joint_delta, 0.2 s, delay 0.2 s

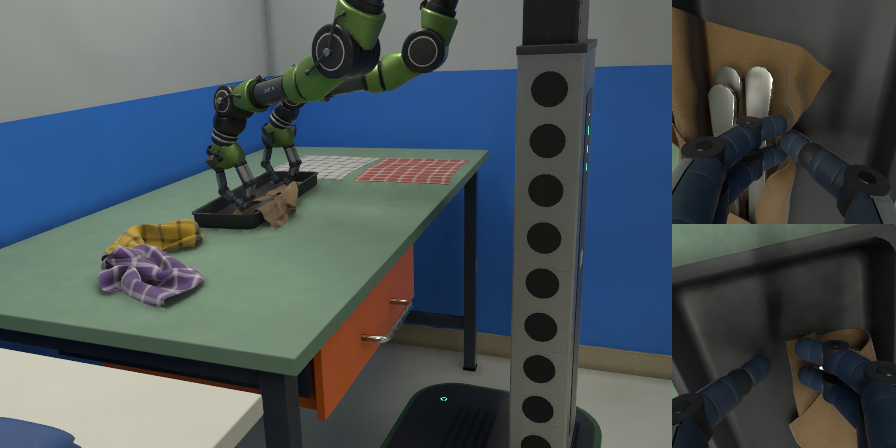R joints -9 14 67 -8 -44 -168, 600 -150 833, -4 0 -100, -100 -1 4, 18, tips 0 -18 146, 12 17 146, -12 17 147. L joints -15 21 57 -9 -56 -158, 572 94 829, -28 -1 -96, 96 6 -28, 0, tips 0 6 146, 12 -7 147, -12 -4 147. Torso joints 762. Base. Camera -269 1350 1204, 41 -87 -28, -91 -42 -5

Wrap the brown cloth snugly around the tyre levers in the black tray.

R500502491499507501499t500500500i500500500m500500500 Lt500484491i500515493m500512494
